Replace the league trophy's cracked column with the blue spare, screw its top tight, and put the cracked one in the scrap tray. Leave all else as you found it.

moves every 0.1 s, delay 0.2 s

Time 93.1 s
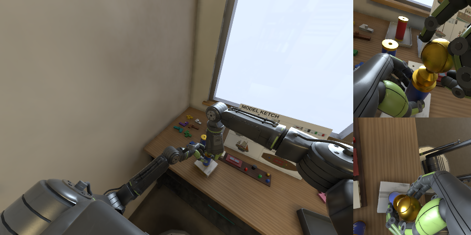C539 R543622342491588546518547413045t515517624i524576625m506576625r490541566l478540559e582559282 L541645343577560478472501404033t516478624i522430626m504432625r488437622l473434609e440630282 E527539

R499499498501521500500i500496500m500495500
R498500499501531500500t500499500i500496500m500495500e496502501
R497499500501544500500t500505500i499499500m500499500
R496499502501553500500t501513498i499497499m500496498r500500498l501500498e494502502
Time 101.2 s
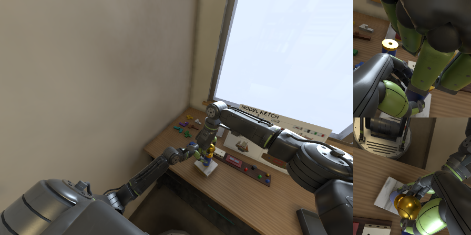C539 R542623343544588516418547468036t514520624i524572625m506571625r490540561l479541555e579562283 L541646343577560478472501404033t516479624i522430626m504432625r488437622l473434609e440630282 E527539

R501499502501558500500t504519496i499492498l500501498e506495499
R502499502501558499500
R502499502501558499500t505519496r499501499l500501498
R503499501501558500500
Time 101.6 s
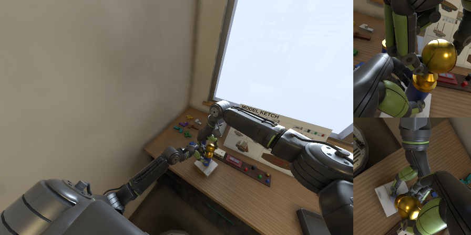C539 R542623343540588476423547544036t514521624i524572625m506571625r490541558l478541552e581560282 L541645343577560478472501404033t516479624i522430626m504432625r488437622l473434609e439630282 E527539

R504499500501558500500e508494498
R504499499501559499500r500501499e508491496
R504499498501559499500e505493499
R504499498500558499500e503495499
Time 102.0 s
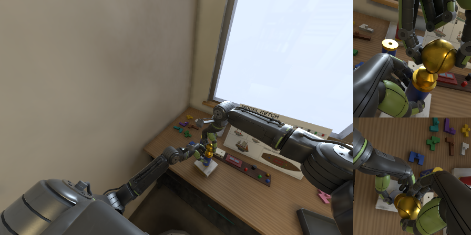C539 R543622343507588454486547587036t514521624i524572625m506571625r490542557l478542551e585557280 L541645343577560478472501404033t516479624i522430626m504432625r488437622l473434609e439630282 E527539

R503499497500558499500e501497500
R503499496501558499500
R503499496501558499500
R502499495500558499500e497498502 L500503498
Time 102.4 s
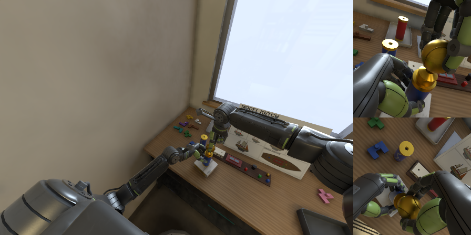C539 R543622343468588465559547565036t514521624i524572625m506571625r490542556l478542551e587555280 L541645343577560478472501404033t516479624i522430626m504432625r488437622l473434609e439630283 E527539

R501499495500559499500e495499502
R500499495500559499500e494502503
R500499495500552499500e493503504
R500499496500543499500e494503503 L500502498
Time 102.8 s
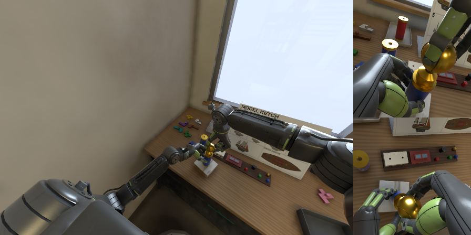C539 R543623343453588503588547495036t515521624i524572625m506571625r490542556l478542551e586556280 L541646343577560478472501404033t516479624i522430626m504432625r488437622l473434609e439630282 E527539

R500499497500529500500
R500499498500512500500
R501499499
Rt504512498i498494499m500494498r500501499
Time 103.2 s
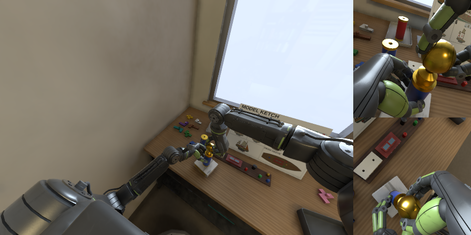C539 R543622342461588527572547449036t515521624i524572625m506571625r490542556l478542551e585556281 L541645343577560478472501404033t516479624i522430626m504432625r488437622l473434609e440630282 E527539

hold
R501499499500499500500t502506499i499497499m500497499
R501499499500496500500t499500500i501500500m500499500r500499500
R501499500500490500500t499498500i501502500m500502500
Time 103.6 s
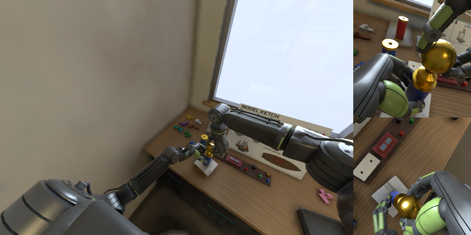C539 R543622342461588527572547449036t516521624i523573625m506571625r490543555l478542550e585556281 L541645343577560478472501404033t516479624i522430626m504432625r488437622l473434609e440630282 E527539

R502499501500482500500t499497500i501504500m500504500
R502499501500471500500t500495500i500506500m500507500r500499502l500499501
R501499501500460500500i500503500r500499504l500499503e502496500
R500499502500452500500t500498500r500499507l501498506
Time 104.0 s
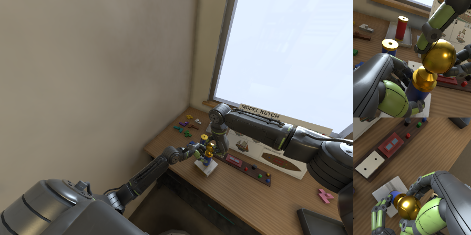C539 R543622343457588518581547466043t515518625i524576625m506575626r490542556l478542551e586556280 L541645343577560478472501404033t516479624i522430626m504432625r488437622l473434609e440630282 E527539

R500499503500446500500r500499506l500499504
R499500502499443500500e501500500
R498499502499443500500m500499500r500500502l500500502
R496498502500442501500r500500502 L500503498
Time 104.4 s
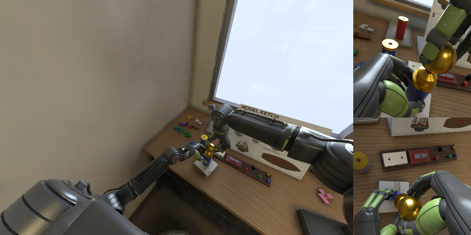C539 R543623343456588484583547531049t515515625i524578625m506579626r490540563l478540556e587556280 L541645343577560478472501404033t516479624i522430626m504432625r488437622l473434609e439630282 E527539

R496499501500442501500r500500502e499503500
R497499500500443500500l500500502e496501502 L500502498
R496499500500443500500r500500501
R496500499500442501500 L500503498
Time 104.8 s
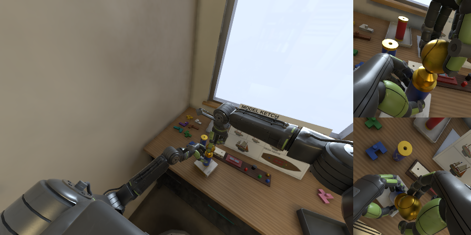C539 R543623343485588456529547583049t515515625i524578625m506578626r490540565l478540558e586557280 L541646343577560478472501404033t516479624i522430626m504432625r488437622l473434609e439630282 E527539

R496499497499441501500l501499501
R497499496500442500500e491504505
R497499496500443500500e491502504
R498499495500442500500e492504503
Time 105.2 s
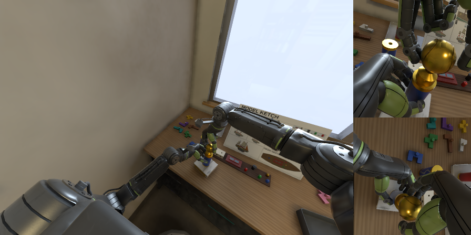C539 R542623343524588459454547575049t515515625i524578625m506578626r490540566l479539560e583560282 L541646343577560478472501404033t516479624i522430626m504432625r488437622l473434609e439630282 E527539

R499498495500442501500e493503503
R500499495499443501500
R501499494499442500500
R502499494500442500500
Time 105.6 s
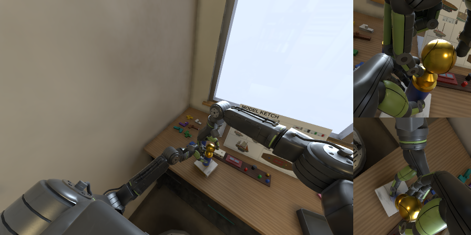C539 R542623343546588493413547513049t515515625i524578625m506578626r490540566l479539560e580561283 L541646343577560478472501404033t516479624i522430626m504432625r488437622l473434609e440630282 E527539

R503499495500443501500e499500501
R504499496499443500500e498497502
R504499497499442500500e501497499
R504499497499442501500e503497499
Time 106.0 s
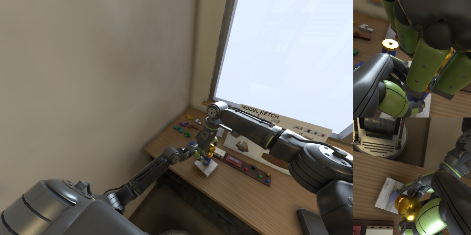C539 R543623342535588532435547441049t515515625i524578625m506578626r490540566l479539560e579561283 L541646343577560478472501404033t516479624i522430626m504432625r488437622l473434609e440630282 E527539

R505499498499442501500e505496498 L501502498
R504500499500448500500e505497498
R503499500500458500500e504498498
R503499500499471500500
